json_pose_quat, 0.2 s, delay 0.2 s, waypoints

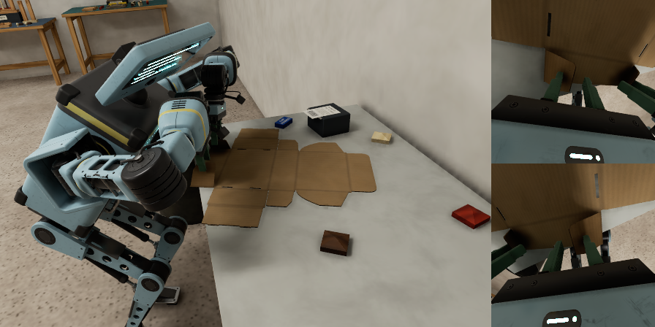R 372 -59 859, 0 23 -97, -6 -97 -23, 38. L 381 83 861, -2 -24 -97, -5 -97 24, 38. Base. Camera 647 -956 1396, -14 85 -51, 99 12 -7
{"right": {"position": [0.372, -0.059, 0.859], "rotation": [0.118, -0.993, 0.028, 0.003], "gripper": 0.038}, "left": {"position": [0.381, 0.083, 0.861], "rotation": [0.121, 0.992, -0.027, -0.006], "gripper": 0.038}, "base": [0.000, 0.000, 0.000]}

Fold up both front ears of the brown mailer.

{"right": {"position": [0.372, -0.089, 0.869], "rotation": [0.026, -0.999, 0.024, 0.004], "gripper": 0.039}, "left": {"position": [0.383, 0.113, 0.871], "rotation": [0.030, 0.999, -0.026, -0.006]}}
